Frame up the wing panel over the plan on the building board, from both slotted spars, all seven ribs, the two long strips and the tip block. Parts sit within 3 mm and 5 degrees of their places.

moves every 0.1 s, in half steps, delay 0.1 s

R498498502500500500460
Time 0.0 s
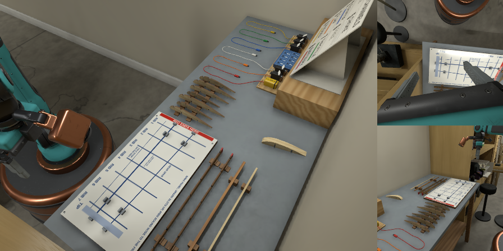C551 R402637343500600500525500597110

R508504504500500500460
R524512503500500500460
R550526504500506500460
R572540505500518500460
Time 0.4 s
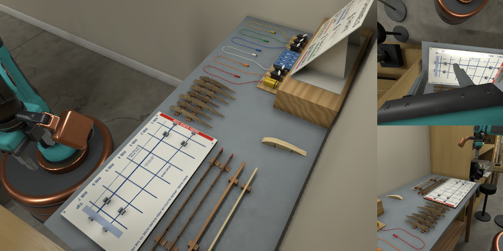C551 R405639343500600500525500597042

R586548506500532500478
R590552506500542500500
R590550506500550498500
R586548506498552498500
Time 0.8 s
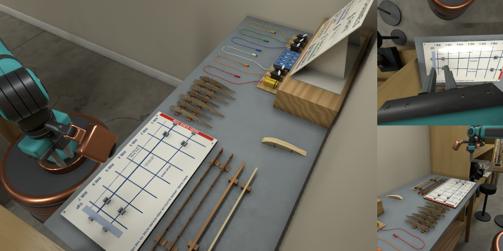C551 R419647343500600500543500590020

R586548506498554498500
R586548506498554500500
R586548506500554500500
R586548506500554500500
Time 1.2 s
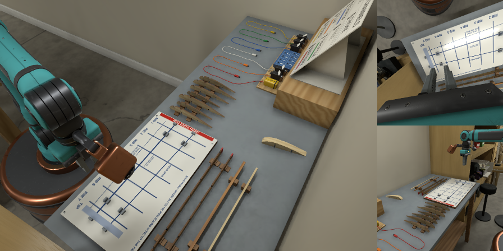C551 R430654344500600500565500576020

R584548506500554498500
R586548506500554498500
R586548504498554498500
R586548506500554500500
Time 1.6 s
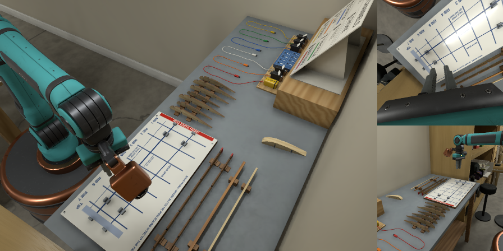C551 R445663344500600500586500551020

R586548506500554500500
R586548506500554500500
R586548506500554500500
R586548504498554498500
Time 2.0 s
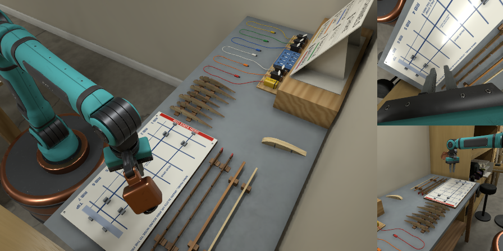C551 R457669345499600500596500528020

R586548506498554498500
R584548506500554500500
R584548506500554500500
R586548504500556500500
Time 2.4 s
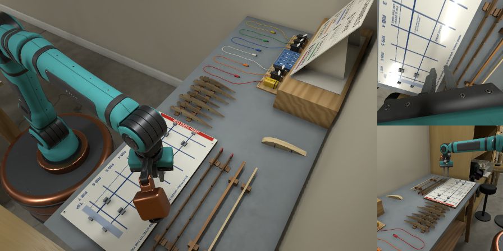C551 R471677346500600500600500499020

R584552504500556500500
R584552504500554498500
R578558506500554498500
R574562505500552500500
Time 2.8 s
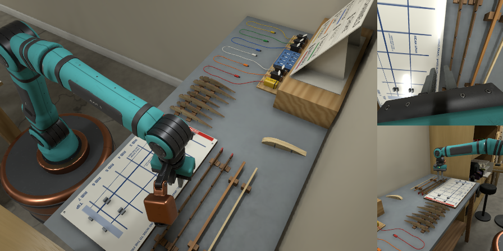C551 R484685346500600500595500470020

R560564505500546500500
R544568504500536500500
R526564503
R512554501500512500500
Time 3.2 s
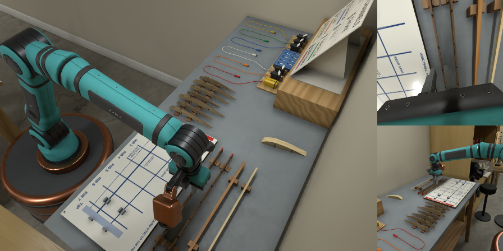C551 R493696346500600500585501448020

R504536502
R500522502
hold
hold
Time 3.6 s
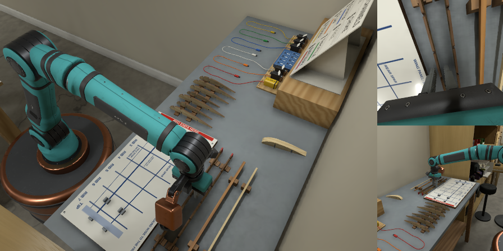C551 R494702346499600501583501445020

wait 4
R498496504
R498494504
hold
hold
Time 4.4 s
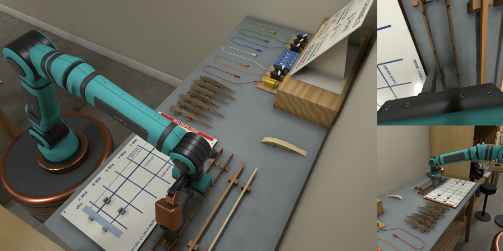C551 R494703347499600501583501445020

hold
R498496502498500498480
hold
hold
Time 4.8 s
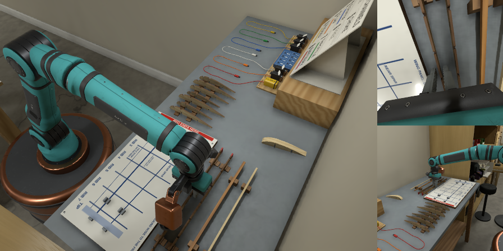C551 R494702347499600500583501445006

R498498502500500500500
hold
R498490502
R498476502
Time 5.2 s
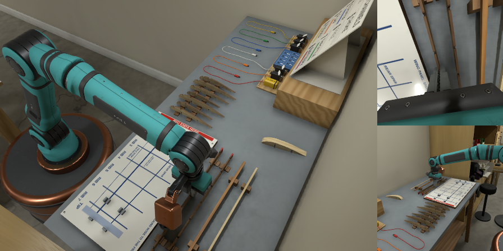C551 R494702347500600500583500445003

R490454508
R479434517
R453432534
R426440551
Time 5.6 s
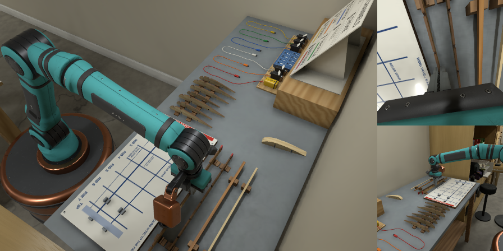C551 R493698347500600500583500445003

R403460566
R389474577
R384486581
R382494581
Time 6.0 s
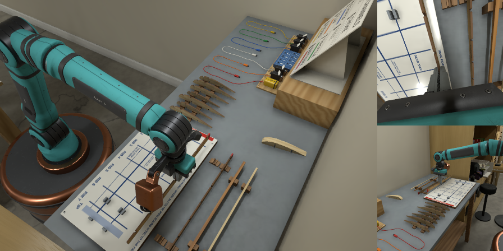C551 R478690357500600500583500445003

R382498581
R382502581
R393512573
R409522562
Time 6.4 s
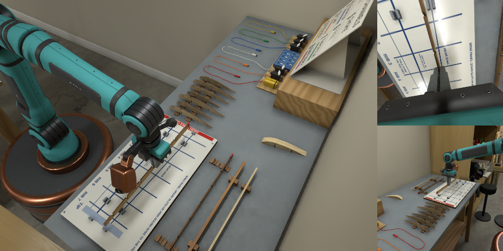C551 R463690368500600500583500445003

R436530543
R463530526
R483522513
R494514506
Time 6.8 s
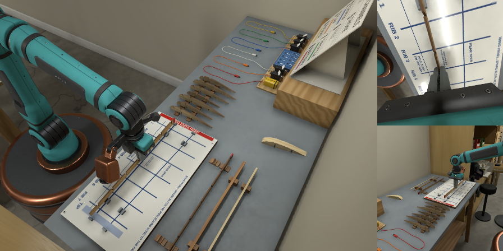C551 R451694375500600500583500445003

R498506502
hold
hold
hold
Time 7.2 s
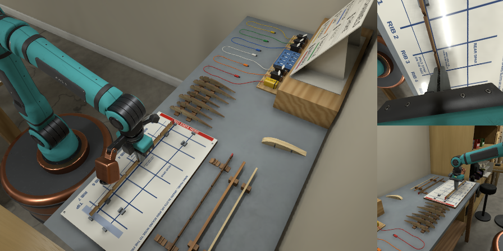C551 R450696376500600500583500445003

R498498502
R498502502
R498506502
R498508500
R498510500
R498510500
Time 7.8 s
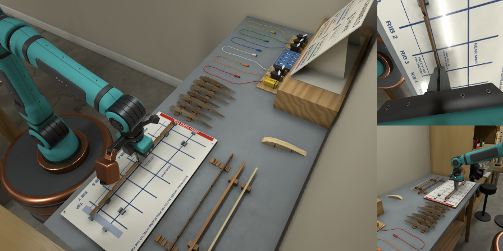C551 R450697376500600500583500445003

R498510502
R498510502
R498508502
R498506502
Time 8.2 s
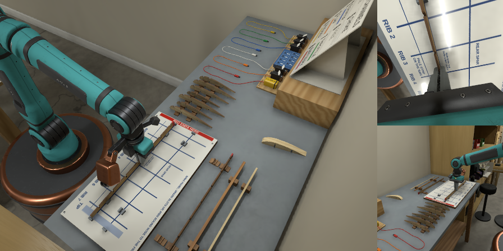C551 R450699376500600500584500445003

hold
hold
R498500502500500500517
hold
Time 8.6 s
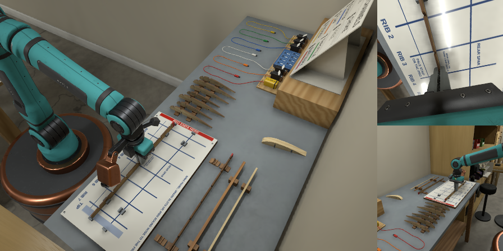C551 R450700376500600500583500445003

hold
hold
hold
R500486502
R500470502
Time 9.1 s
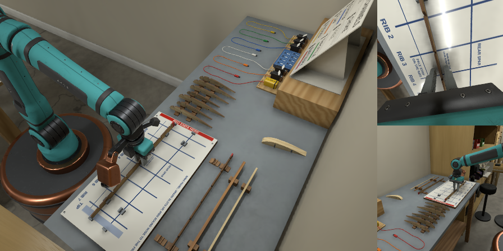C551 R450700376500600500583500445020

R514454491
R537444474
R568450455
R593464438
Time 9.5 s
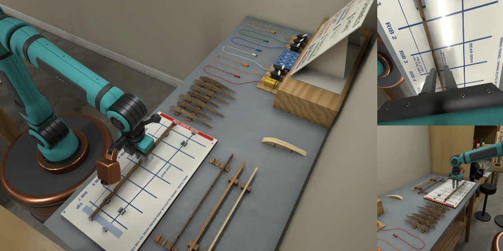C551 R453694374500600500583500445020

R609480427
R617490421
R618496419
R618498419
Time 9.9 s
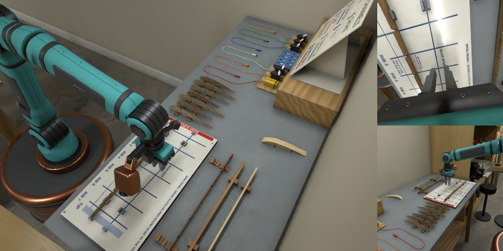C551 R470691363499600500583501445020

R619500421
R619502421
R615512423
R609524427
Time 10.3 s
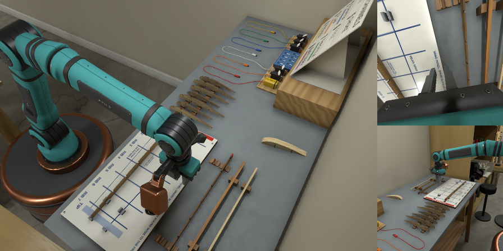C551 R488691351499600500584501445020

R587538442
R558548463
R529548481
R510542494
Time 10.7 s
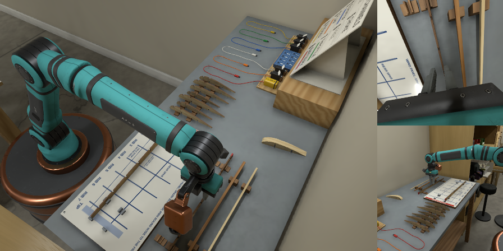C551 R502698341499600500584501445020

R502530500
R500518502
R500508502
hold
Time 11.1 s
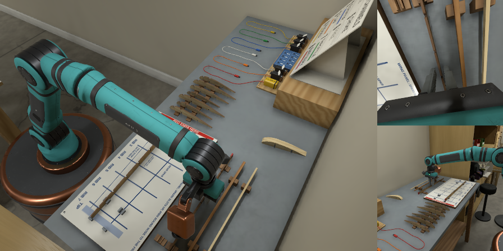C551 R502702341500600500583500445020

hold
hold
R498498502500500500480
hold
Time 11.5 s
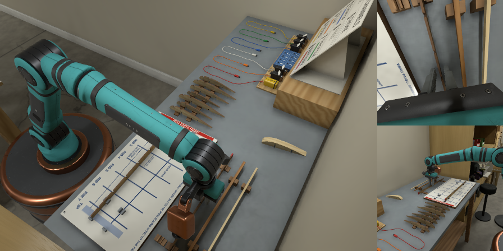C551 R502702341500600500583500445020

hold
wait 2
R500488502
R498474502
R490454508
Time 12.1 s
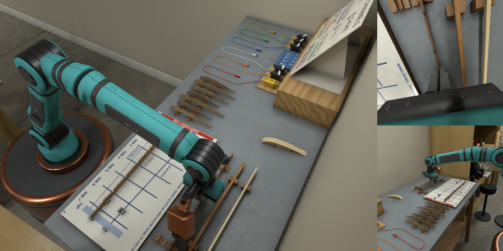C551 R502702341500600500583500445003

R475434517
R450430536498502500500
R420440556
R397458571500504500500
